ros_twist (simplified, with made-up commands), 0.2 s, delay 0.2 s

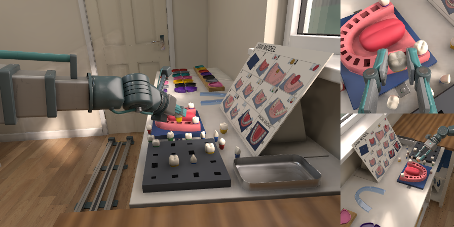R 433 -590 88, 75 -42 -51, -47 -88 4, 25. Base. Camera -227 -573 338, 93 1 -36, -1 -100 -6

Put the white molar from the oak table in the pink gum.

twist: {linear: {x: 0.005, y: 0.003, z: -0.002}, angular: {x: 0.00, y: 0.00, z: 0.00}}
gripper: {position: 0.000}
cmd_vel: {linear: {x: 0.000, y: 0.000}, angular: {z: 0.00}}
